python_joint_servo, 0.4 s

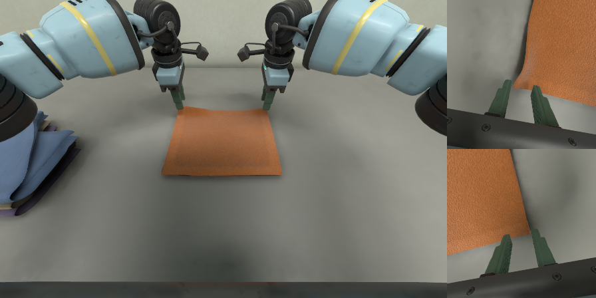R joints 133 18 -95 63 -85 88 -44, 663 -130 59, 8 1 -100, 100 -2 8, 32. L joints 131 18 -91 62 -88 90 -45, 665 133 60, 7 -1 -100, -100 -1 -7, 32. Torso joints 279. Base. Head 0 52. Camera 228 0 373, 62 0 -78, 0 -100 0
right.servo_j([2.317, 0.314, -1.657, 1.095, -1.483, 1.532, -0.773])
right.gripper.move(0.032)
left.servo_j([2.283, 0.318, -1.587, 1.085, -1.533, 1.568, -0.793])
left.gripper.move(0.032)
torso.move(0.279)
base.move(0.000, 0.000, 0.000)
head.move(0.001, 0.901)

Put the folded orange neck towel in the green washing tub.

right.servo_j([2.349, 0.284, -1.641, 1.047, -1.453, 1.578, -0.549])
right.gripper.move(0.037)
left.servo_j([2.321, 0.318, -1.572, 1.122, -1.502, 1.627, -0.524])
left.gripper.move(0.037)
head.move(0.001, 0.900)
